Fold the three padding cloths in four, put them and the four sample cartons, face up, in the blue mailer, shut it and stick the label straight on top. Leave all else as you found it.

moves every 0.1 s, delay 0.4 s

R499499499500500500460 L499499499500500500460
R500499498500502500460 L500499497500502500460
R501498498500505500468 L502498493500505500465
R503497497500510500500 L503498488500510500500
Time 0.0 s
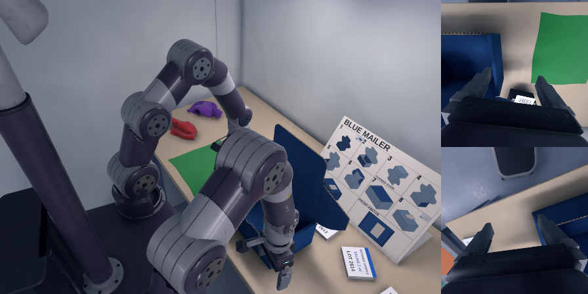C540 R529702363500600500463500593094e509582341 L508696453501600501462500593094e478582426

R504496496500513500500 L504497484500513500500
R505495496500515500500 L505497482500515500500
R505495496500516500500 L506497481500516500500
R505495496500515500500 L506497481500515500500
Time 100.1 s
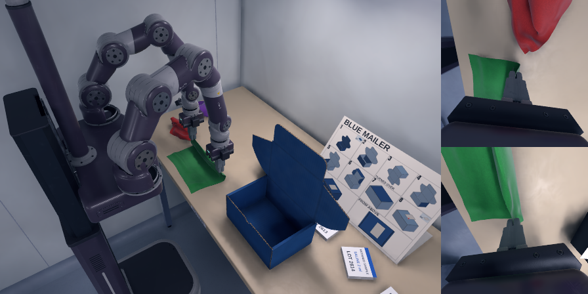C540 R490720475498600499585502553002e475597458 L459720525498600498585503552002e440597517

R488507492 L488508494
R487509492 L488509494500501499500
R488509493501501500500e494509500 L489509494e507507502
R488510493e493510497 L489509493e510508504
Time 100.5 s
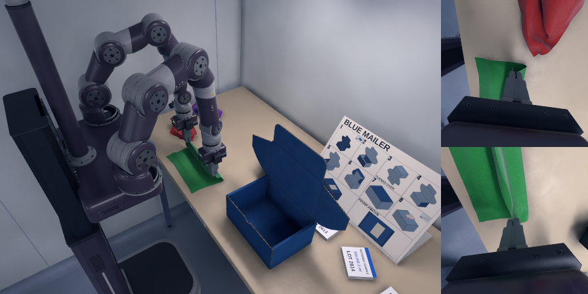C540 R484721472500600500585500552002e472597459 L454721522500600500586500551002e439596516

R489511493e496510501 L490510493
R490511494500500500500 L491512495500501500500
R491511495 L491512496
R493509496500501500500 L493509496
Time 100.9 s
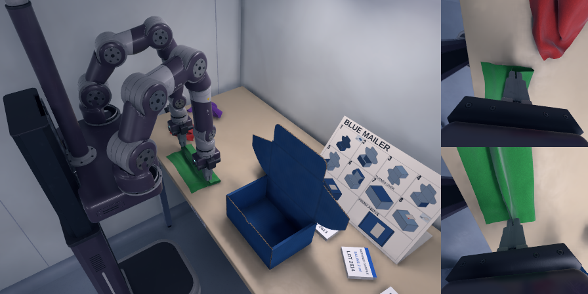C540 R479725469500600500586500551002e471600459 L449725520500600500586500550002e441599517

R495507497 L495506497
L497503498
R499501498
hold
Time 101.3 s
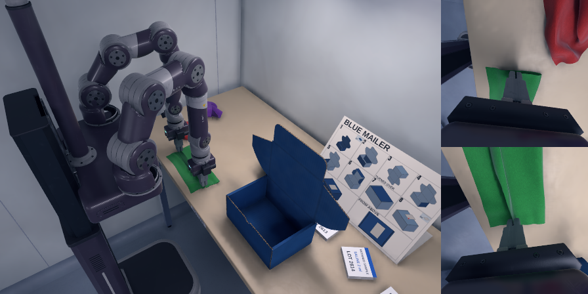C540 R474731467500600500586500551002e469604461 L445731518500600500587500550002e443604518

R499499499
hold
hold
hold
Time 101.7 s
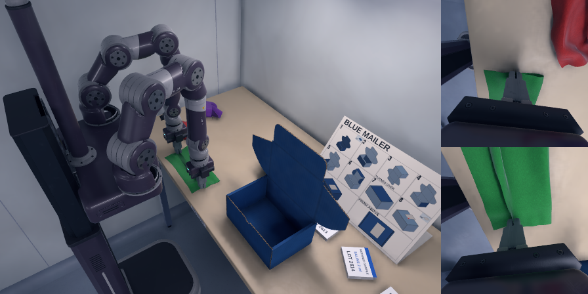C540 R473733466500600500587499550002e469606461 L444733517500600500587500550002e444606518

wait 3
R501498500499500501500 L499498500500500501500
R502497501498500503500 L500497500499500503500
R503495502497500505500 L501495500497500505500
R503494503496499507500 L500494499495499506500
R503492503495499508500e511498502 L500493499494499508500
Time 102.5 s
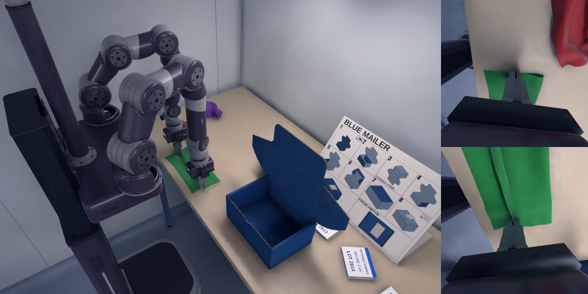C540 R473733466500600500587500550002e469606461 L444733517500600500587500550002e444606518

R503492502494499509500 L500493499493499509500
R501494500493500510500 L498494498492499510500
R498495498492500511500 L496494498493499511500
R496495497492500511500 L496494498493500511500
